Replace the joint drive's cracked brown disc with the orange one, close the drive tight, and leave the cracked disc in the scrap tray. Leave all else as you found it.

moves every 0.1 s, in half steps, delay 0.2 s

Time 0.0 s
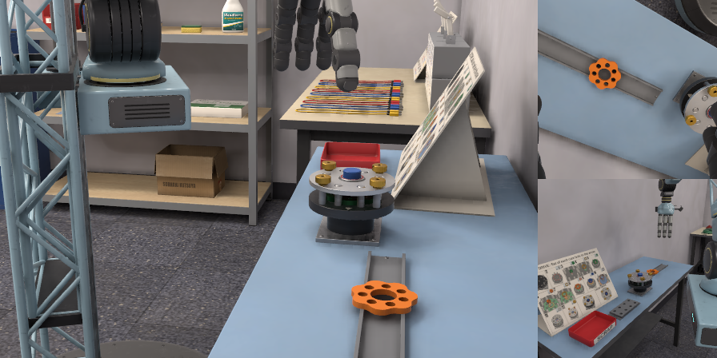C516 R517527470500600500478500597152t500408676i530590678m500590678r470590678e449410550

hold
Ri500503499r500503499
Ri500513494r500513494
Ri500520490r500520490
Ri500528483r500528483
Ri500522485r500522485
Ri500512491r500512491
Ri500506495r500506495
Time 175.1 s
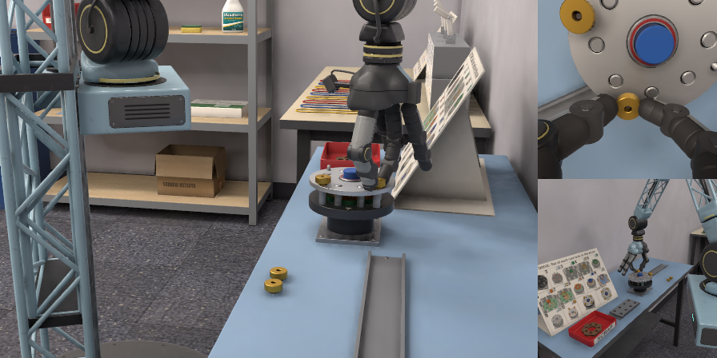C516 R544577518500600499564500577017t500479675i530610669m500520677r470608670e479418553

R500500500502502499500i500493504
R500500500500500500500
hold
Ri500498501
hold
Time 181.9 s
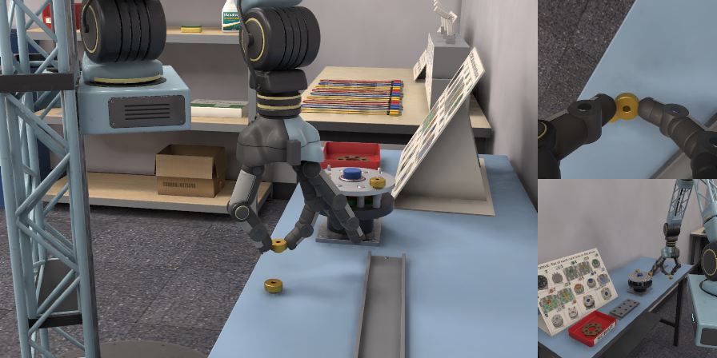C516 R504587482500600500595500532018t500478675i530606671m500519677r470606671e468421537

R522452559501474502500i500495502r500496502
R536470593501458502500r500500499
R543486617501444502500i500497501r500501499
R549496630500432500500i500497501r500498501
R549500634502426499500r500495502
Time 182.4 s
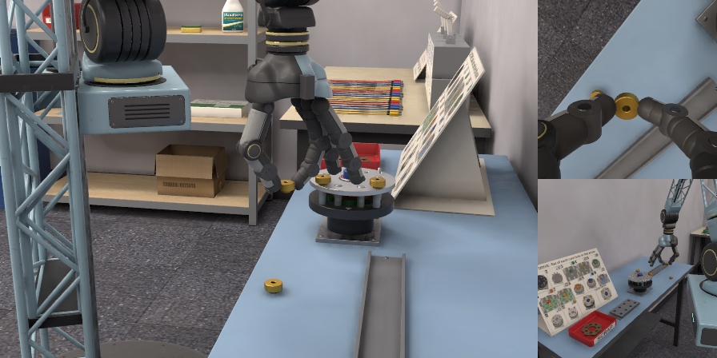C516 R508569493500600499588500548018t500478675i530598675m500519678r470600674e461412552

R552500635502426499500
R551500633503430501500
R548500625501438502500r500498501
R541504613502452499500
R529514583502468499500
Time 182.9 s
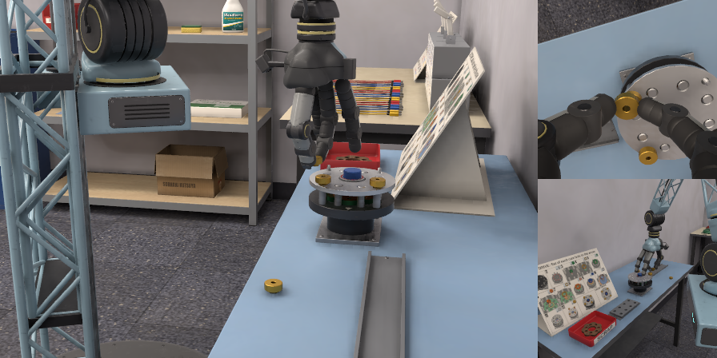C516 R520569526500600499544500590018t500478675i530595676m500519678r470596676e461408564

R515530544502484499500
R507530515
R501518502
hold
R500500500
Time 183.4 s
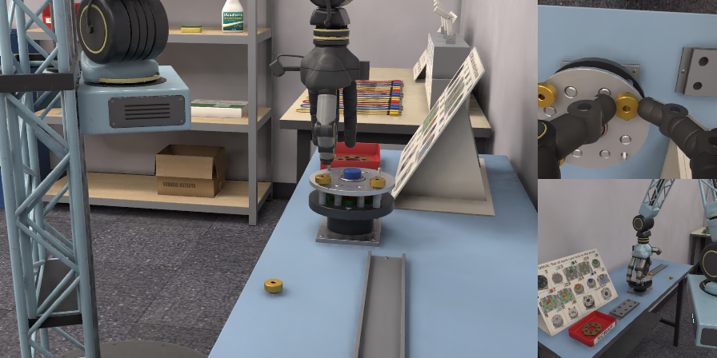C516 R527573543500600499520501598018t500478675i530595676m500519678r470595677e465409567

hold
hold
hold
hold
hold
R498504501
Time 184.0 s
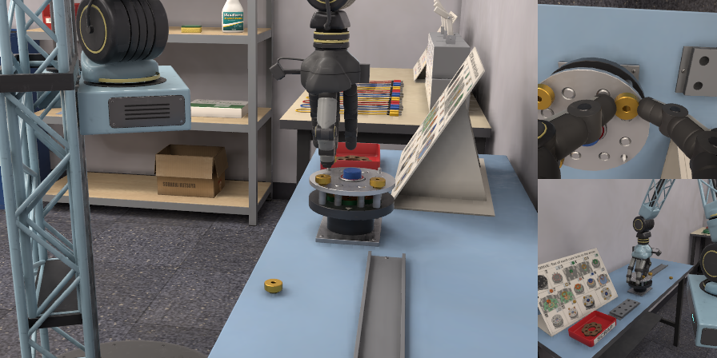C516 R527574543500600500520500598018t500478675i530595676m500519678r470595677e466409566

R498508501
R500512500
R500510500
R500508500
R500500500
hold
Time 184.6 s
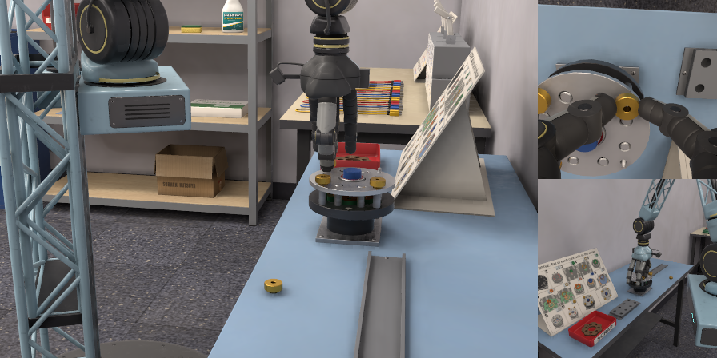C516 R527576543500600500520500598018t500478675i530595676m500519678r470595677e467410565

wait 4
R500498500t500507498m500488496
Rt500503499m500495498
Rt500499500m500499500
Rm500501500
Rt500499500
R497500502t500499500m500501500
R482502509t500498500m500502500
R470502523t500496500m500504500
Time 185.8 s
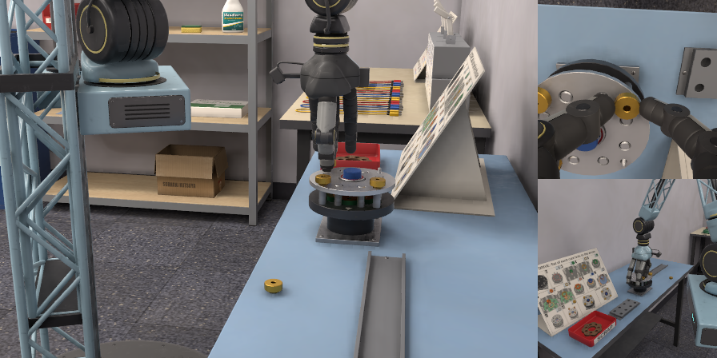C516 R527576543500600500520500598021t500476675i530595676m500521678r470595677e467409565

R476500552t500496500
R491500573i500502499r500502499
R508500556t500499500i500514493m500502500r500515492
R516502518i500515492r500516491
R527502483i500516490r500518489
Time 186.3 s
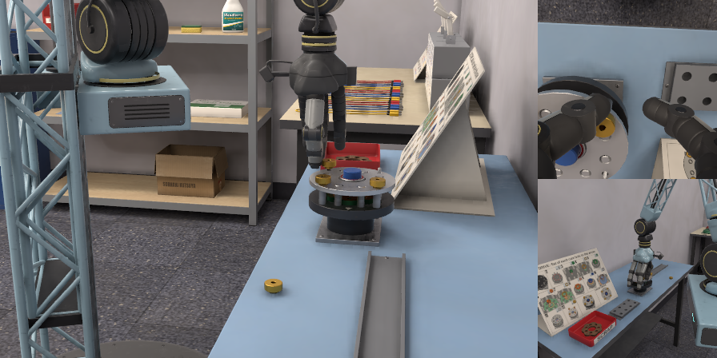C516 R523576552501600500520500598030t500472675i530595676m500525678r470595676e465408570

R535502469i500515490r500515489
R544500461t500497501i500512492r500511492
R550500455t500490504r500507495
R538504456t500482506i500502498
R522504463t500476508i500502498
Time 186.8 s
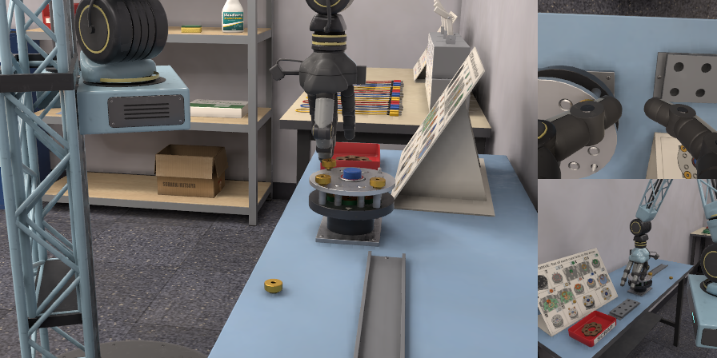C516 R528576552500600500521500598017t500485671i530620661m500526678r470619662e468409569

R497504480t500477507i500501499
R484500500t500486503i500502498
R474496518t500500499i500503497r500501499
R468496531t500506498i500503497r500502498
R464496536t500508498i500503497
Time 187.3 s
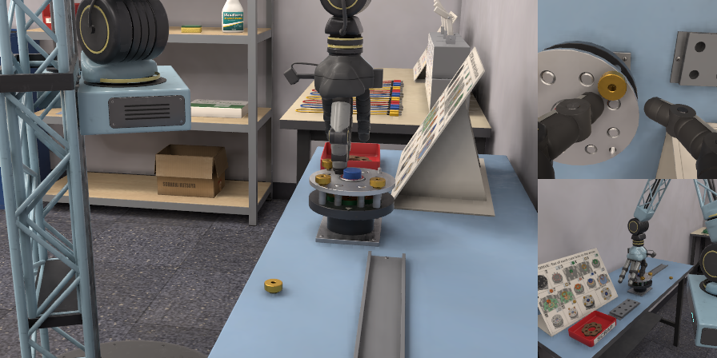C516 R532576546500600500520500598038t500464678i530619662m500526678r470622660e471411565

R459498544t500514498i500506494r500503497
R467500541t500521497i500507494
R483504534t500524496r500504496
R501504513t500519495
R512504497t500504499i500505496r500505496
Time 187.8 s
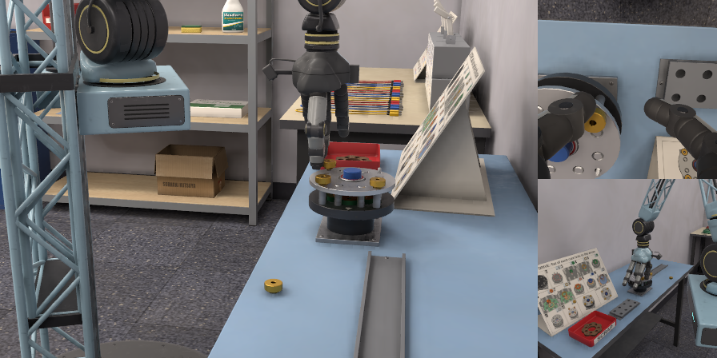C516 R523575553501600499520500598040t500463678i530618663m500526678r470621660e465407571

R526502482t500496501
R535502469t500493502i500502498r500503497
R538500463
R544500457t500487504
R535502458t500480506
